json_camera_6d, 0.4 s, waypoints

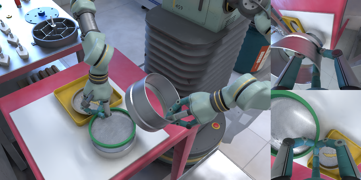R -130 86 861, -10 80 59, -67 -49 56, 4, tips 0 -13 131, 5 6 131, -8 5 133. L 107 86 759, -73 34 59, 59 75 30, 0, tips 0 10 144, 5 -2 145, -5 -1 145. Base. Camera 1457, 0 -70 -72
{"right": {"position": [-0.130, 0.086, 0.861], "rotation": [-0.736, 0.338, -0.586, -0.669, -0.492, 0.557], "gripper": 0.004, "thumb": [0.000, -0.013, 0.131], "index": [0.005, 0.006, 0.131], "middle": [-0.008, 0.005, 0.133]}, "left": {"position": [0.107, 0.086, 0.759], "rotation": [0.344, -0.564, 0.751, 0.587, 0.753, 0.296], "gripper": 0.000, "thumb": [0.000, 0.010, 0.144], "index": [0.005, -0.002, 0.145], "middle": [-0.005, -0.001, 0.145]}, "base": [0.000, 0.000, 0.000]}

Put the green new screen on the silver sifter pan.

{"right": {"position": [-0.128, 0.095, 0.868], "rotation": [-0.742, 0.332, -0.583, -0.667, -0.454, 0.591], "gripper": 0.000, "thumb": [0.000, -0.004, 0.126], "index": [0.004, -0.006, 0.127], "middle": [0.001, -0.006, 0.121]}, "left": {"position": [0.106, 0.086, 0.758], "rotation": [0.344, -0.558, 0.755, 0.586, 0.756, 0.291], "gripper": 0.047, "thumb": [0.000, -0.019, 0.123], "index": [-0.032, 0.019, 0.104], "middle": [0.033, 0.019, 0.104]}, "base": [0.000, 0.000, 0.000]}
